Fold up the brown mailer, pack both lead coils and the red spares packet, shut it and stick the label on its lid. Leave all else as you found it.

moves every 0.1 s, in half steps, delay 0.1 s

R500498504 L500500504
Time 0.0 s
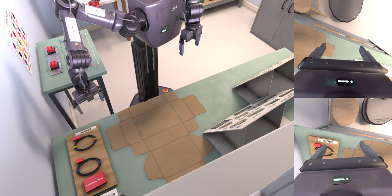C551 R420699400500600500577500564110e404605469 L548672470500600500577500564110e586572535

R500494504 L500494504
R500482502e500486496 L500484504e498484496
R500468502e500470496 L500468502e497468494
R500456504e500460498 L500458502e498460496
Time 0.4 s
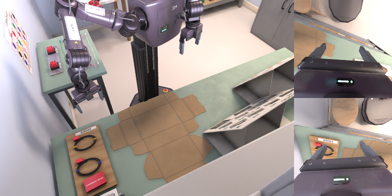C551 R420695400500600500577500564110e404601469 L548668470500600500577500564110e586569535

R500448504e502458500 L500450504e498458502
R500450502e502458498 L500452504e498458502
R500456502e500460496 L500456504e498460498
R500460502e500462496 L500460504e498460496
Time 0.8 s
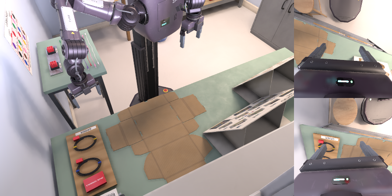C551 R420683401500600500577500564110e405592470 L548657470500600500577500564110e585559536

R500460502e500460496 L500460502e498460496
R500462504e500462496 L500462502e497460494
R500460504e500462498 L500460504e500460496
R500458504e500460498 L500460504e500460496
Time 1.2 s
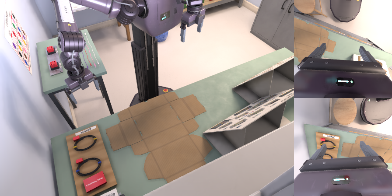C551 R420676401500600501577500564110e405583470 L548649470500600500577500564110e585550536

R500460502e500462496 L500464504e499460494
R502474502e499468492 L500476504e499466490
hold
R500498504 L500498502
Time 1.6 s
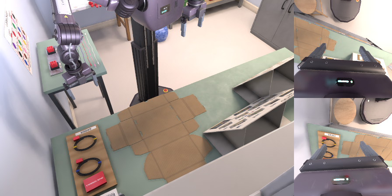C551 R420671400500600500577500564110e405576469 L548644470500600500577500564110e586544535

hold
hold
hold
hold
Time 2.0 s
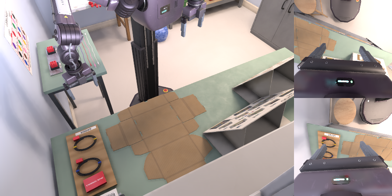C551 R420670401500600500577500564110e405576469 L548644470500600500577500564110e586544535

R502502502
R510510499500500498500
R520520498502500496500
R530530495503500494500e492528475
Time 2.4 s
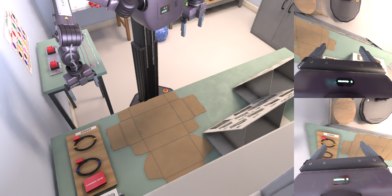C551 R423674400502600502577497564110e404578468 L548644470500600500577500564110e585544535

R542540494503502494500e489540467
R554548493503502492500e493542460
R564554493503500492500e496546454
R576558493505498492500e500554448
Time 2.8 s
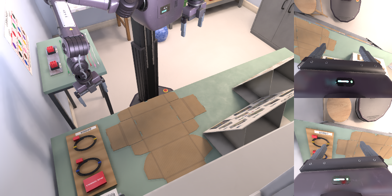C551 R436686398508600505577491563110e403587459 L548644470500600500577500564110e586544535

R590560494505498490500e507558441
R602560495505498490500e513562437
R610558499505496492500e524562430
R619556502503494492500e530560431
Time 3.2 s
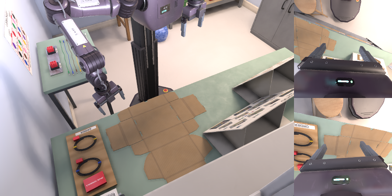C551 R456698396515599509575483564110e406600445 L548644470500600500577500564110e586543535

R625552507503494492500e540560430
R629542511501492494500
R632536515500492496500
R630530519500492496500e564544432
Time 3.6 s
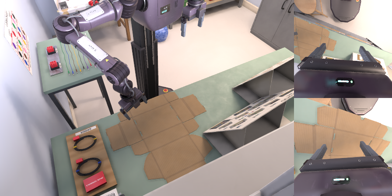C551 R484709398518598512570479568110e416612430 L548644470500600500577500564110e586544535

R626524523498490496500e573534438
R620514524496488498500e577526443
R611512529494488499500e578524451
R603506527492490499500e575518459
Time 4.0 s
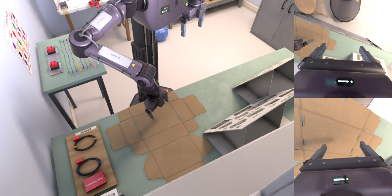C551 R511713403519598511564479574110e433619418 L549644470500600500577500564110e585544535

R593502528492490499500e577508463
R583500527492490499500e574502470
R572496526492492499500e564504478
R560496523492494499500e557502483
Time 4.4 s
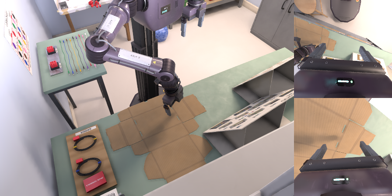C551 R530714408518598507558484580110e448620411 L549644470500600500577500564110e585543535

R548498520494494501500e549496486
R538496517494496501500e541500490
R527494512496496498500e526496494
R515498509498498498500
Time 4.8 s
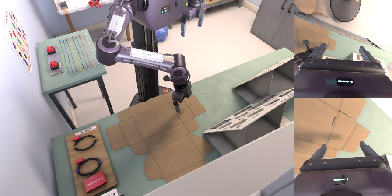C551 R540713412519598503555487583110e457619409 L549644470500600500577500564110e585544535

R505498506498500500500
hold
R500498502
hold
hold
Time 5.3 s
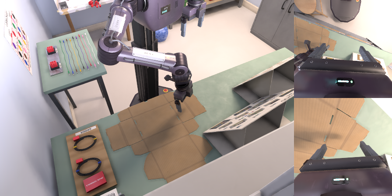C551 R540714412518598502555488583110e458619409 L548644470500600500577500564110e585544535

hold
R500498504
R499496506
hold
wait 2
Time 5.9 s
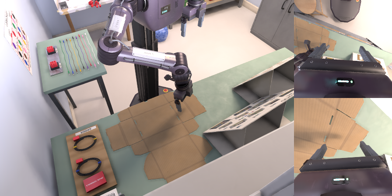C551 R540713412518598502555488583110e458619409 L548644470500600500577500564110e585544535

B500499498
B500497490
B500494476
B500490462
B499486451
